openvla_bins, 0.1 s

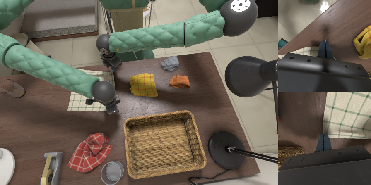R -133 80 735, 1 39 92, -38 -85 37, 2. L -146 -136 826, 1 39 92, 77 59 -26, 3. Base. Camera 740, -1 -40 -92

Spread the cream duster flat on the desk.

128 130 131 128 129 130 0 128 130 131 128 128 128 0 128 128 128
